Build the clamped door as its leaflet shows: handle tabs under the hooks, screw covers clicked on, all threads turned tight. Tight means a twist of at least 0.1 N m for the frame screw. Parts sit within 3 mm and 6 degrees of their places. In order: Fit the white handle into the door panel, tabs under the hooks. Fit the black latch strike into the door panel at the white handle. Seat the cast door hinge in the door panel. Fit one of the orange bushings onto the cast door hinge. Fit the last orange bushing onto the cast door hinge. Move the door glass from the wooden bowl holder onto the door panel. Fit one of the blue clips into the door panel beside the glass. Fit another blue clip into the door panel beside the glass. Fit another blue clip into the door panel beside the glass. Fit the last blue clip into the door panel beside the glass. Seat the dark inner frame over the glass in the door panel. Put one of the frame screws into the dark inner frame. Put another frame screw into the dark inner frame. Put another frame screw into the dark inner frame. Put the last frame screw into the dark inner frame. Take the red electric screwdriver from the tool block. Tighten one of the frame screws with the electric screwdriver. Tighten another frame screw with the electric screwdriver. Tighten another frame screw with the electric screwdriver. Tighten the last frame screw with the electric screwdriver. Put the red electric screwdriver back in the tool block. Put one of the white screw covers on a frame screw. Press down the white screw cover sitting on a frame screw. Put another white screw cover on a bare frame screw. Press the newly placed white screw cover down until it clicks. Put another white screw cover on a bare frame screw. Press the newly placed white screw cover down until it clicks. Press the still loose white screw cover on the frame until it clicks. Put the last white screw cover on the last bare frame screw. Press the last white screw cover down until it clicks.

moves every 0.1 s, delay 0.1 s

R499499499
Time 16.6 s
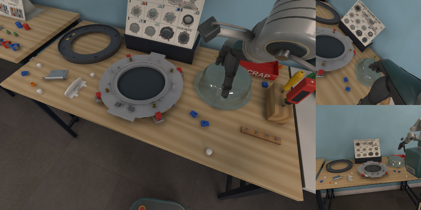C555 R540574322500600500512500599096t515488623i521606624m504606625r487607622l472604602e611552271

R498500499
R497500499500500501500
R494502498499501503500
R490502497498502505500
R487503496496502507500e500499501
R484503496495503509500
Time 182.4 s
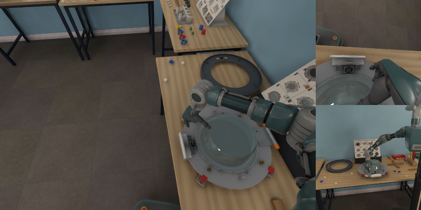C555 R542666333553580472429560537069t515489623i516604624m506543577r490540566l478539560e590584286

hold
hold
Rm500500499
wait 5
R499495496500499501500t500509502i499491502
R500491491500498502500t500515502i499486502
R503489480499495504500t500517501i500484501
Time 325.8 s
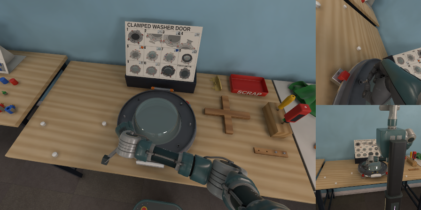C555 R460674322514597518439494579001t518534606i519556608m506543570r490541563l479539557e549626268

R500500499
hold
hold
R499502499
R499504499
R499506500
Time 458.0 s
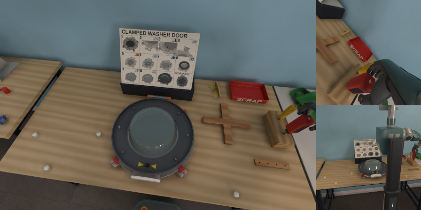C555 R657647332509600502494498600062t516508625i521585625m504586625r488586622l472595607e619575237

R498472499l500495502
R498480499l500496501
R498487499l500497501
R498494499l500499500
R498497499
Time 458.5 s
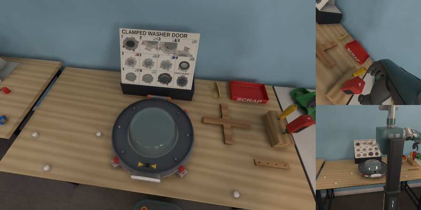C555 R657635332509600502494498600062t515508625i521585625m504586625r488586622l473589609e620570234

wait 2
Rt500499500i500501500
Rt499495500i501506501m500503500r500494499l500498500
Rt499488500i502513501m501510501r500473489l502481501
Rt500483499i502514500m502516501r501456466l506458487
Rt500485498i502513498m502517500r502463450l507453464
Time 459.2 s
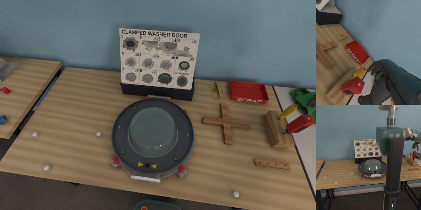C555 R656635332509600502494498600072t515503625i522592626m504589625r488577619l473584610e620570234

Ri501508498r502482457l504471452
Rt500496499m501505499r501496481l501492464
Rr501500497l500501486
Rr500500498l501500498
Rr500501496l500500498
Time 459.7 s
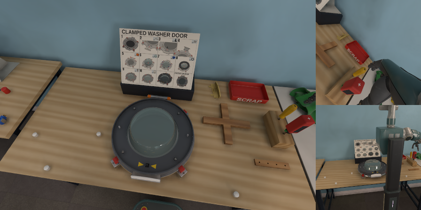C555 R656635332509600502494498600096t515488623i524606624m506606625r490539570l479539562e620570234

hold
hold
hold
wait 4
R494499495499500500500t500509501i500492501m500496500
R487499489497500500500t500514501i500487501m500491500
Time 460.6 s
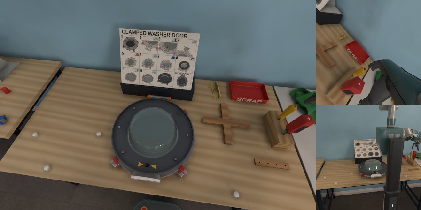C555 R656635332509600502494498600096t515488623i524606624m506606625r490540566l478539560e620570234

R477498480495500501500t500516501i500485501m500488500
R468498473493499502500t500513500i500488500m500488500
R459499466491499502500t500514500i500488500m500488500
R454500461491499503500t500514500i500488500m500488500
R451500459492499503500t500512500i500488500m500488500
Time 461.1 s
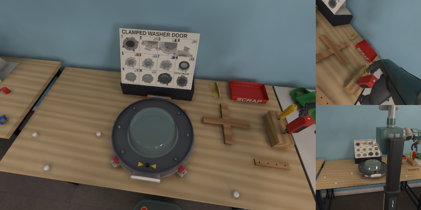C555 R641635319507599491492510599061t515510624i524584625m506589625r490540566l478539560e622560225

R452502459493498503500t500504500i500495500m500488500
R454508461495498503500t500502500i500495500m500495500e497473483
R456516463t500502500m500495500e496478487
R460526467500499502500t500502500m500499500
R463537468t501510499i500494499m500494499r500500498l501501498
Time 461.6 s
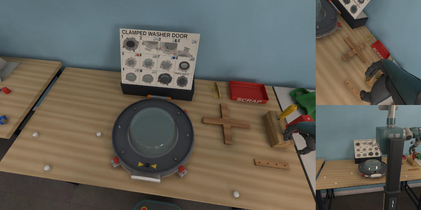C555 R618639299503598483489517598041t515519624i524574625m506576625r490540566l478539560e621542215

R468539472502499501500t500501500i500499500m500499500r499500500l501500500
R470539474503499501500t500507499i500497499m500496499r500500499l500500499
R473534477503499501500t499496500i500503500m500501500r500500501l500500501
R476529481503500500500
R479526483503500500500m500501501
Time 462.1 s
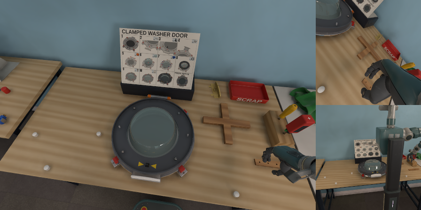C555 R603658285501599486487514598034t515523624i524572625m506573625r490540565l479539559e622544215

R481524484504500500500t500498501
R482524484504499500500
R482523485504499500500
R483522485504499500500
R483522486504500500500
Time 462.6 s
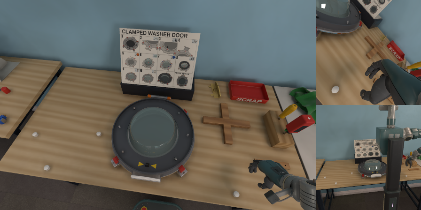C555 R593671277501600492486508599038t515520625i524574625m506573626r490540566l479539560e622552216

R480526484505499500500
R476529482505499500500
R479524484504499500500
R486516489503499500500
R493507494502500500500
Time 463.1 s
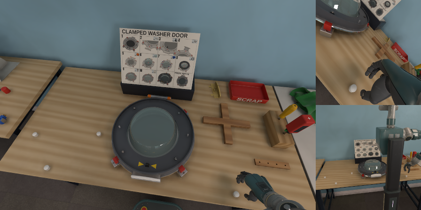C555 R584684269500600499485501599038t515520625i524574625m506573626r490540566l479539560e622563222

R497502498
hold
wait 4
R500500501
hold
hold
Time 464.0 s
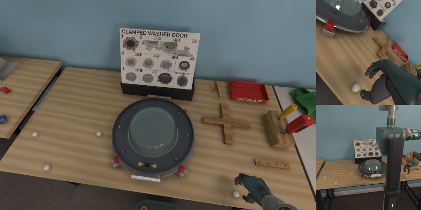C555 R583685268500600500485500599038t515520625i524574625m506573626r490540566l479539560e622565223

hold
R497506497
R495513494500499500500
R494519493
R495522494t500504500i500498501m500497500
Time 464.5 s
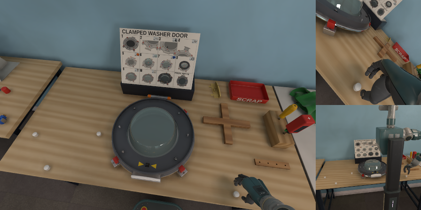C555 R582688267500600500485500599038t515520625i524574625m506573626r490540566l479539560e622567224

R497520496t500506500i500496501m500494500
R498515498t500506500i500496500
R499508500t500506500i500494500m500494500
Rt500505500i500494500m500494500
Rt500505500i500495500m500494500
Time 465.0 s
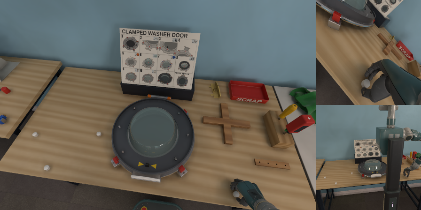C555 R581697265500600500484500599027t515526625i524569625m506567626r490540566l479539560e620575227

Rt500505500i500494500m500494500
Rt500500499i500494500m500499500
Ri500494499
Ri500493500m500500499
Rt500505499i500498499m500497498
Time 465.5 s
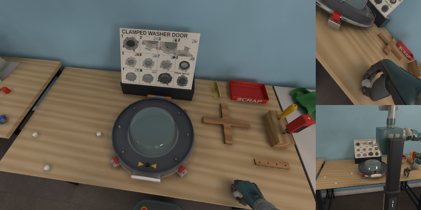C555 R581697265500600500484500599018t515529624i524561626m506563626r490540566l479539560e620575227

Rt501511498i499498499m500495498r500500498l500500498
Rr500500497
Ri499496499m500495499l501500497
Rt501509498i499495498r500500497l501501497
Rm500494498r500500497
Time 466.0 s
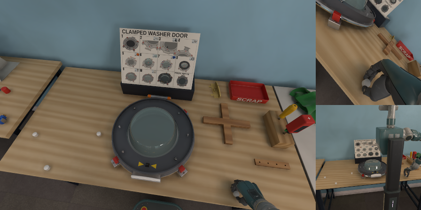C555 R581697265500600500484500599015t515531624i524561626m506562625r490540563l479539558e620575227

Rl501500498
R499499499r500500497l500500498
R499496500
R498491501r500501497l500500498
R494484508498499498500
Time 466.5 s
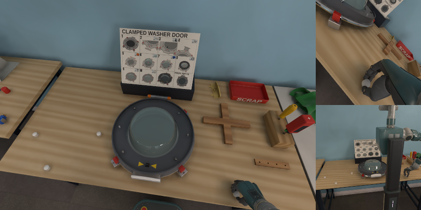C555 R581696265500600500484500599015t515530624i524560625m507561625r490540559l479540554e620574227

R489480516495498496500r500501498l500501498
R483478526492496495500e502490511
R479478532491495494500e501493520
R475477538490495493500t501511497r499501499l500501499e499498528
R472477542488494493500e496501538
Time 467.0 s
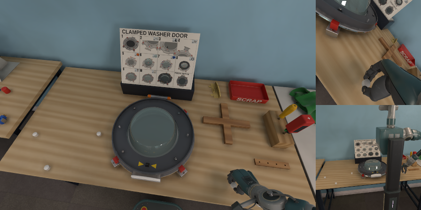C555 R576687275507599492480510597015t515530624i524560625m507561625r490541557l478541552e621570231

R469476547487493493500m499494497r500502499e493501548
R467474551488492494500t502512497i499495499e488499556
R466474553490492495500t502513497m499493497e483496560
R466476554492492497500e479493559
R466479554494492499500i499494498e476491555
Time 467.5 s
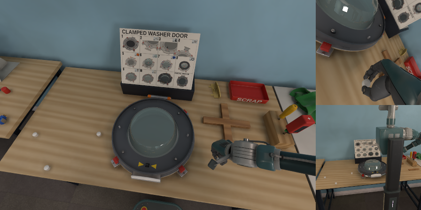C555 R561674300521594475470531590015t516531624i524560626m506561625r490543556l478542551e616569256

R465485555497492502500t500512497
R465492556501492504500
R466499557504491506500
R466503557507491508500t500513496e472507531
R466505556511491511500e474510525
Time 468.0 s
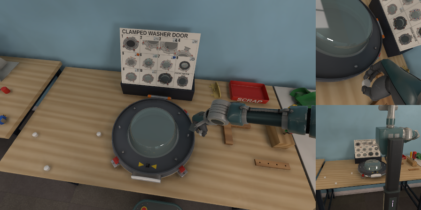C555 R544668329522594475455532583015t515530625i524560625m506561625r490543556l478542551e602568280

R467505555513491512500e476514519
R471505549513492512500e478514515
R476505541512494510500e479513513
R483504528510496508500
R489502517507497505500
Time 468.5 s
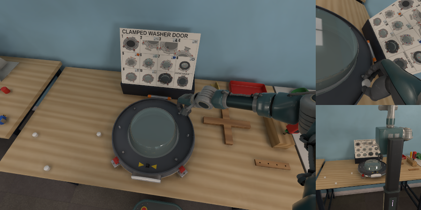C555 R527670356505600496439506579014t515531624i524560625m506561625r490543556l478542551e589574291

R495501507
hold
hold
hold
hold
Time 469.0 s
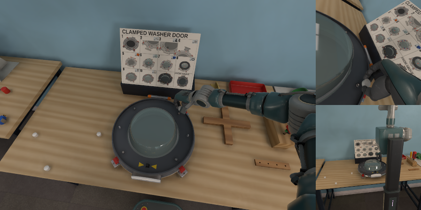C555 R524671362501600502437499578014t515531624i524560625m506561625r490543556l478542551e587576292

hold
R499500497
R498500496
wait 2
R499500498
R498504497500500501500
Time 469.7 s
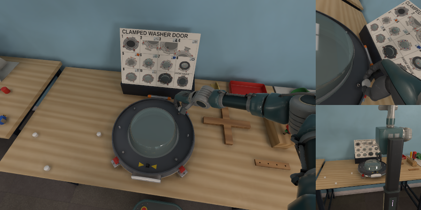C555 R524671361501600502437499578014t515531624i524560625m506561625r490543556l478542551e587576292

R496508495499500502500
R495511494
R496512494
R497510496
R498507498
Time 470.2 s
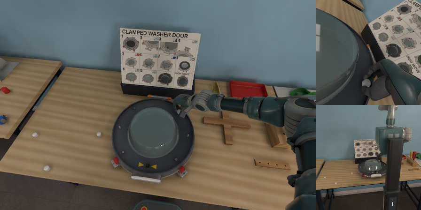C555 R523676359499600501437498578014t515531624i524560625m506561625r490543556l478542551e586579292

R498504498
R499502498t500510497i499496499m500495498
Rt500503499i500499499m500498499
R499500498t500499500i500501500m500501500
R499499498t500498500i500501500m500501500
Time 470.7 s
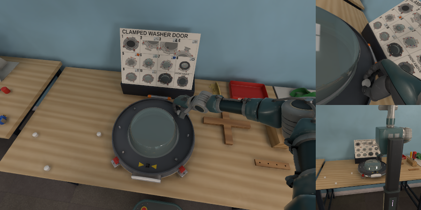C555 R523678359499600501437498578016t515530624i524560625m506562625r490543556l478542551e585580292

R499498498t500498500i500502500m500502500
R499494499t500498500i500503500m500502500
R498489501t500495500i500507500m500506500r500499501l500499501
R494488506i500507500m500506500r500499502l500500503
R491490511499500500500r500498506l500499503
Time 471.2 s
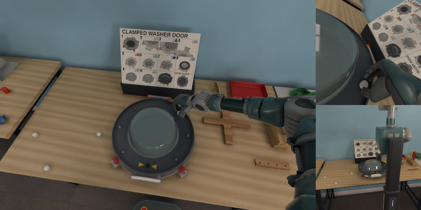C555 R523675360499600501437498578025t515525624i524566625m506566625r490542556l478541551e586579292

R490493513499500499500i500503500r500499504l501498506e485491514
R492496511r500497504e486493512
R495498505m501500500r500498503l500500503e492497506
Rr500499503l500500502e497500502
hold
